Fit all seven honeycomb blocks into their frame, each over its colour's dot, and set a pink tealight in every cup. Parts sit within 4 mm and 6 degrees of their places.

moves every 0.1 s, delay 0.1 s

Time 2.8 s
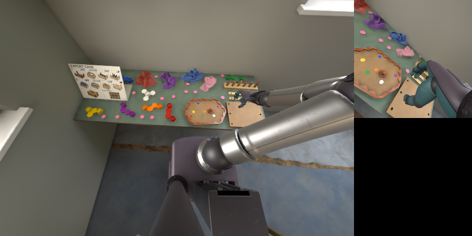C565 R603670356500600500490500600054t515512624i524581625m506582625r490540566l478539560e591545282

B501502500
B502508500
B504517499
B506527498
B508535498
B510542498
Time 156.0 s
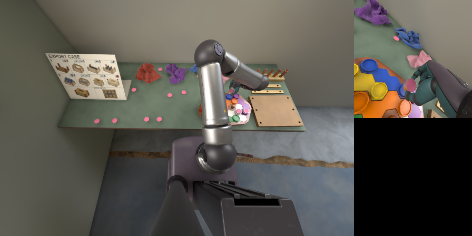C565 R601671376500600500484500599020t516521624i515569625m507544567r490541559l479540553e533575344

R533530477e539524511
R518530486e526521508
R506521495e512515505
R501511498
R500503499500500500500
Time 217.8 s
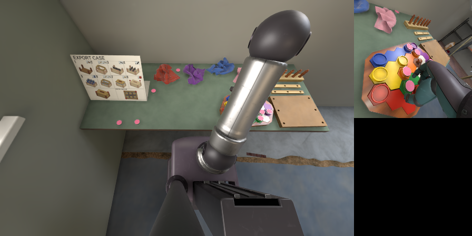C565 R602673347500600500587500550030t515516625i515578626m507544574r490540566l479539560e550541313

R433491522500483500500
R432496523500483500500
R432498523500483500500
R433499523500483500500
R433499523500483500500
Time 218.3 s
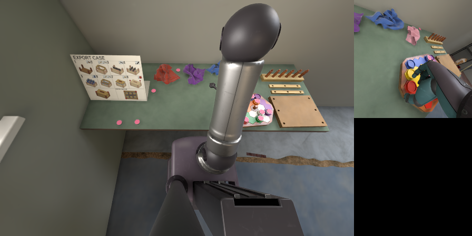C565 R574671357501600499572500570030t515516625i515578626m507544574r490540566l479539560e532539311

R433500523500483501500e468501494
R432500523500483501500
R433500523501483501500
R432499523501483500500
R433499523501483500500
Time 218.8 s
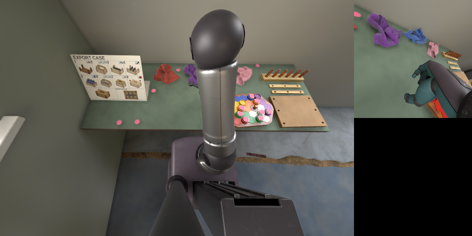C565 R545671367500600500552500585030t515516625i515578626m507544574r490540566l479539560e517540308

R433499523500482500500
R433499523500482500500
R433499523500483501500
R433499523500483501500
R433499523500483501500
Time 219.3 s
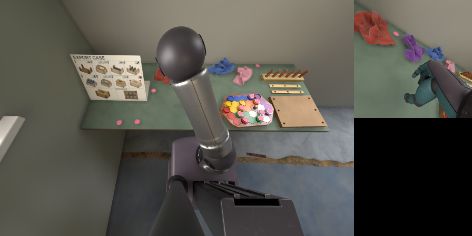C565 R516671378500600500529500596030t515516625i515578626m507544574r490540566l479539560e500545304

R433500524500483500500
R433499524501483500500
R433499523501483500500
R433500523501483501500
R434502523500483501500
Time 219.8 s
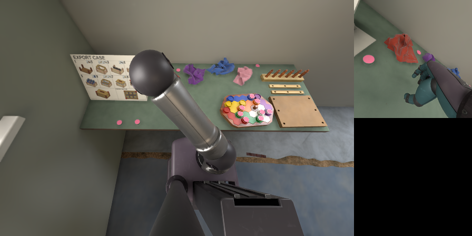C565 R487671389501600500503500600030t515516625i515578626m507544574r490540566l479539560e485555301

R434506523500483501500
R435511522500483500500
R439522521501484500500
R447532518501485500500e488536524
R464539513501488501500e496532528
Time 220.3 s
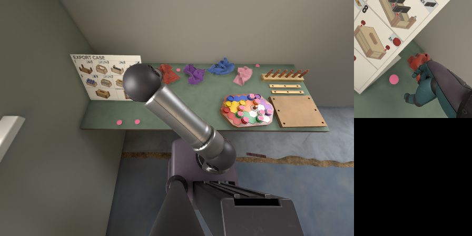C565 R460678398501600500479500598030t515516625i515578626m507544574r490540566l479539560e478567307

R480538507500492501500e503525528
R494526503e506514521
R499513500e505506512
Re502502504
hold
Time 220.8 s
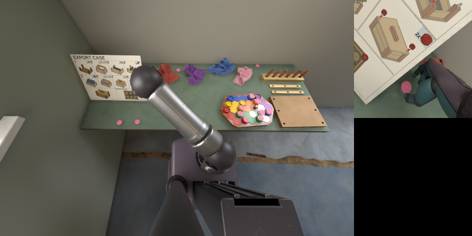C565 R454689400501600500472500596030t515516625i515578626m507544574r490540566l479539560e479574314

hold
hold
hold
R502499499
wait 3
R502509499501499501500
R502517499
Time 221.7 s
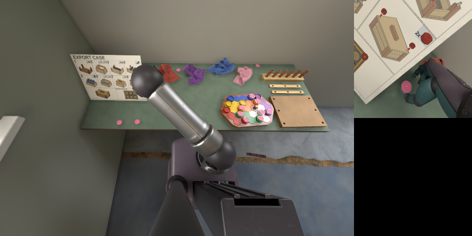C565 R455689400501600500472500596030t515516625i515578626m507544574r490540566l479539560e479574315

R503520499
R502515499
R501508499
hold
R501500500
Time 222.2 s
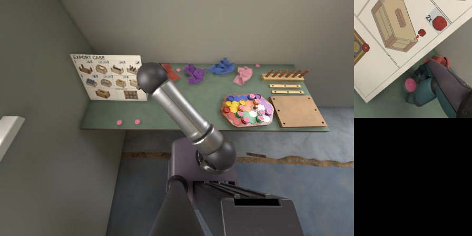C565 R455696400500600501471499596030t515516625i515578626m507544574r490540566l479539560e482576320

Rt500505500i500495500
hold
Rt500505500i500495500
Rt500504500i500494500
Rt500504500i500494500
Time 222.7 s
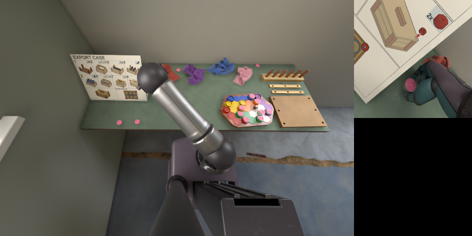C565 R455696400500600501471499596023t515521625i515573626m507544574r490540566l479539560e482576320

Rt500504500i500494500
Rt500502499i501497499
Rt500506498i501494498m500500498r500500498l500500498
Rm500500497r500500497
Rt500507499i500494499l501500497
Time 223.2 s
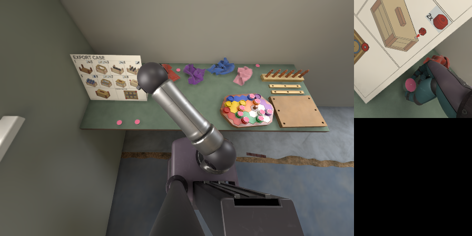C565 R455696400500600501471499596020t515522624i515570625m507544573r490540565l478539559e482576320

Rm500500497r500500497
Rm500500497r500500497l501501498
Ri501493499m500500497l500500498
hold
R501497499m500500498r500501498l500501498
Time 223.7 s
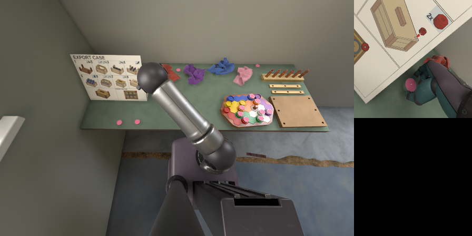C565 R455696400500600501471499596020t515522624i515570625m507544568r490540561l479540555e482576320

R501485499
R502470499500501500500
R509452498500503500500
R519443495500505500500e494469466
R534443494500507500500
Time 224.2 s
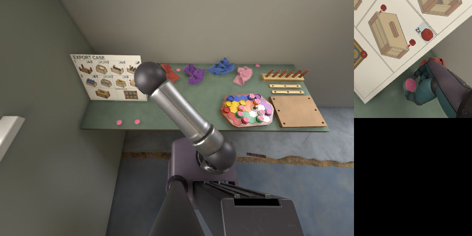C565 R456685400500600501473499596020t515522624i515570625m507544567r490541559l479541554e481569312

R548452492500508500500
R561466490499508500500
R568477489499508500500
R571487488499507500500
R571494488500507500500
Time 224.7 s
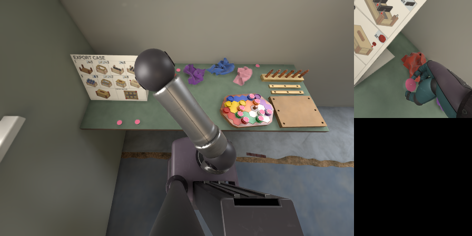C565 R481668396499600500485500599020t515522624i515570625m507544567r490541559l479541554e495552309

R572497488500507500500
R572499488500508500500
R572499487500508500500
R572500487500508500500
R572499488499507500500
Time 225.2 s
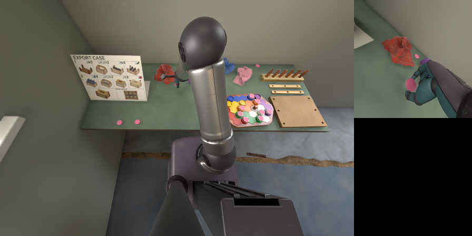C565 R508668391500600500496500600020t515522624i515570625m507544567r490541559l479541554e524543315

R572500488499507500500
R572499488500507500500
R572500487500508500500t502506499r500501500
R572499488500508500500
R572500488500508500500
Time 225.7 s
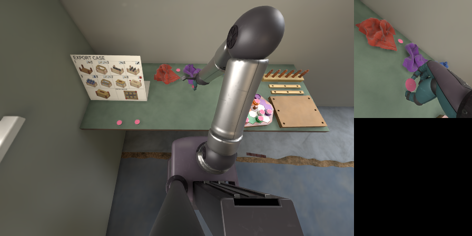C565 R539668387500600500506500600020t516522624i515570625m507544567r490541559l479541554e548541314

R572500488500508500500
R572500487500508500500
R572500488500508500500
R572501488500508500500
R572504488500508500500t499507499
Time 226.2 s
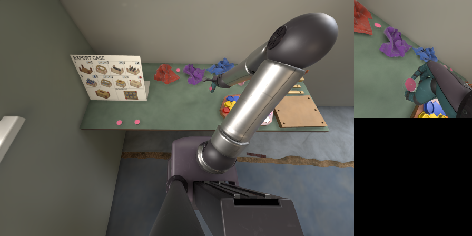C565 R572668381500600500519500598020t516522624i515570625m507544567r490542559l479541554e568542307

R571507488500507500500
R569514488500507500500
R563522489500507500500
R546530491500506500500
R527533495
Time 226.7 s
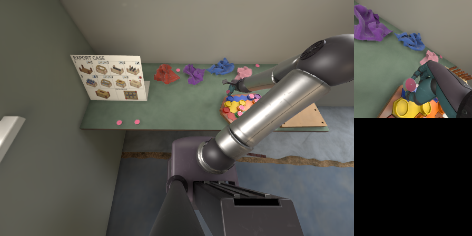C565 R598674377499600500529501596020t515522624i515570625m507544567r490542559l479541554e586550302

R511525497e522521504
Re512512502
hold
hold
hold
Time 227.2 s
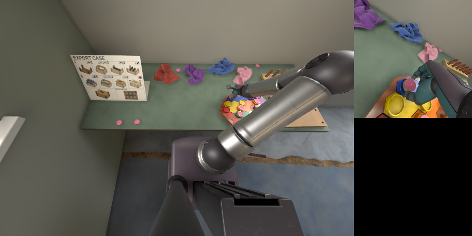C565 R603682376499600500531501595020t515522624i515570625m507544567r490542559l479541554e592555303

hold
hold
R499499499
R498499499
hold
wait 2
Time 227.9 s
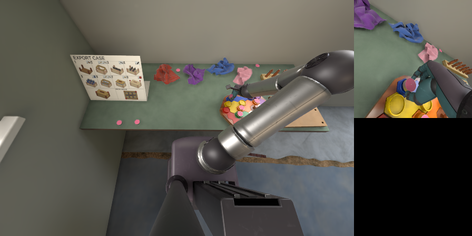C565 R602682376499600500531501595020t515522624i515570625m507544567r490542559l479541554e592555303

R501501500
R502503500
R502506500
R501508499
R500508499
R499507499
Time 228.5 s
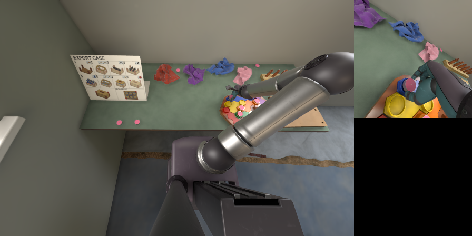C565 R603685376499600500531501595020t515522624i515570625m507544567r490542559l479541554e594557304

hold
R500502499t501505499i500495499
Rt500502500i500498500
Rt500499500i500501500
Rt500497500i501503500
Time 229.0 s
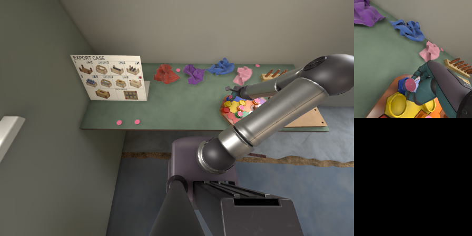C565 R603686376499600500531500595021t515521625i515570626m507544567r490542559l479541554e595558305

Rt500495500i500505500
R499500499t500493500i500508500m500500503r500500502l500500502
Rt500493500i500506500m500500505r500500503l500500503
Rt500493500i500503500m499500506r499501503
Rr499500502
